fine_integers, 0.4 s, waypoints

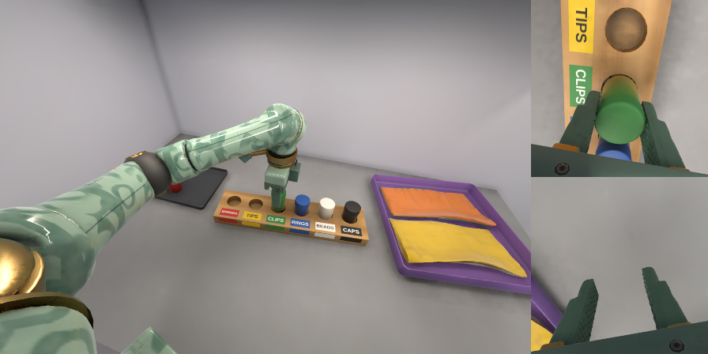R 433 -271 908, 1 -1 -100, -99 -14 -1, 45. L 530 217 873, 0 0 -100, 97 24 0, 38. Base. Head 32 41. Camera 178 44 1288, 64 39 -66, 52 -85 0
43348,-27092,90772,23742,-20539,166,4452,52992,21739,87254,19353,24696,-16,3800,0,0,0,5500,7224

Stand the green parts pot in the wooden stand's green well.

43335,-27081,90779,23742,-20538,168,4452,52932,21762,86204,19359,24688,-22,3525,-2,3,-1,5481,7232
